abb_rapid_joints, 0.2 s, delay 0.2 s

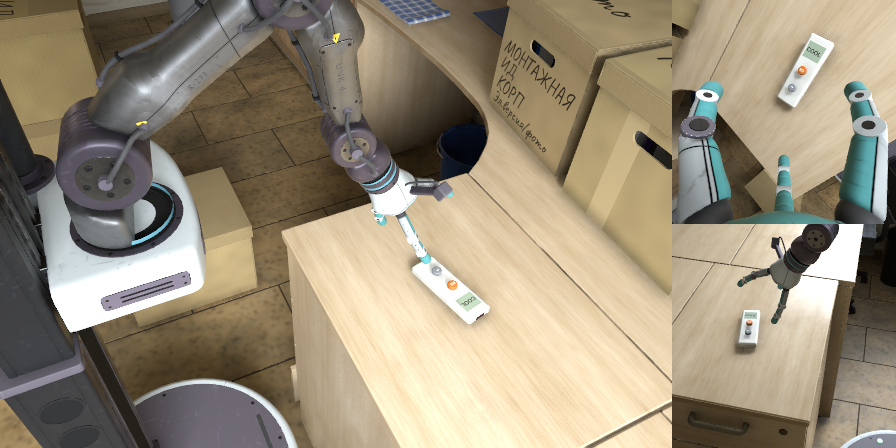R joints 9 45 126 -22 163, 478 -65 159, 53 -8 -85, -85 -17 -51, 119, tips 0 -69 123, 59 34 123, -59 34 123. Torso joints 680. Camera 78 -606 802, 30 65 -70, 91 -42 1
MoveAbsJ [8.9,44.6,125.5,-22.3,162.9], vmax, fine, tool0;
g_MoveTo 119.3;
Set_thumb [0.0,-68.9,123.1];
Set_index [59.3,34.2,123.2];
Set_middle [-59.3,34.2,123.2];
Set_torso [680.4];

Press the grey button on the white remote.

Stop;
